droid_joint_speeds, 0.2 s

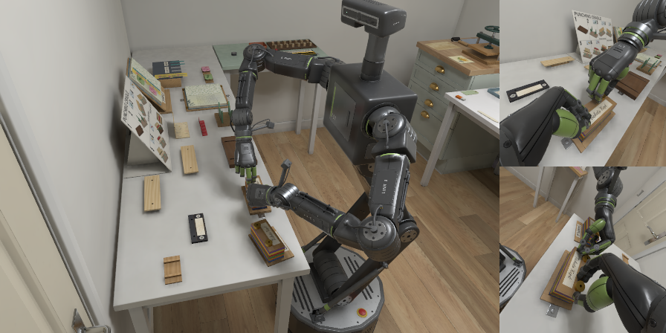R joints 96 38 -119 109 103 -30 -25, 400 -49 80, 0 0 -100, 9 100 0, 26, tips 15 26 124, 24 68 125, 6 67 125, -10 40 66, -21 39 59. L joints 49 55 -77 117 70 -27 46, 379 43 79, -29 -64 -71, -91 42 0, 0, tips 16 -40 124, 23 -50 125, 5 -43 120, -10 -41 60, -21 -40 55. Torso joints 474. Base. Camera 636 999 927, -18 -78 -60, -98 21 1

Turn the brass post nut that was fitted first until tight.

[-0.50, 0.00, 0.76, -0.38, 0.61, -0.92, -1.45, 0.73, 0.000, 0.000, 0.000, 0.000, 0.000, 0.000, 0.000, 0.000, 0.000, 0.000, 0.000, 0.000, 0.000, 0.000, 0.000, 0.03, 0.02, 0.02, 0.05, 0.00, -0.05, 0.05, 1.00, 0.000, 0.000, 0.000, 0.000, 0.000, 0.000, 0.000, 0.000, 0.000, 0.000, 0.000, 0.000, 0.000, 0.000, 0.000, -0.025, 0.000, 0.000, 0.00]
